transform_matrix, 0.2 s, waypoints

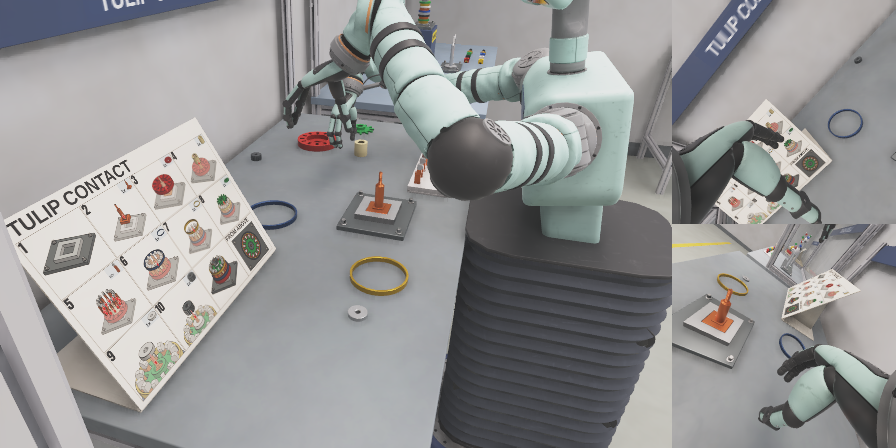R 515 -79 118, -11 2 -99, 36 93 -2, 45, tips 13 10 105, 20 68 106, 5 68 105. L 454 283 287, 0 0 -100, -100 0 0, 81, tips 13 10 103, 18 -89 104, 3 -89 105. Base. Camera 192 1030 563, 25 -82 -51, -95 -30 1
right matrix: -0.927 0.358 -0.106 0.515 0.358 0.933 0.020 -0.079 0.106 -0.019 -0.994 0.118; gripper: 0.045; thumb: 0.013 0.010 0.105; index: 0.020 0.068 0.106; middle: 0.005 0.068 0.105
left matrix: 0.001 -1.000 -0.001 0.454 -1.000 -0.001 -0.003 0.283 0.003 0.001 -1.000 0.287; gripper: 0.081; thumb: 0.013 0.010 0.103; index: 0.018 -0.089 0.104; middle: 0.003 -0.089 0.105
base: 0.000 0.000 0.000

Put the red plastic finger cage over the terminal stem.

right matrix: -0.703 0.706 -0.085 0.586 0.708 0.706 0.018 -0.172 0.073 -0.048 -0.996 0.108; gripper: 0.041; thumb: 0.013 0.012 0.104; index: 0.020 0.066 0.105; middle: 0.005 0.066 0.105
left matrix: 0.001 -1.000 -0.001 0.455 -1.000 -0.001 -0.001 0.283 0.001 0.001 -1.000 0.287
base: 0.000 0.001 0.001
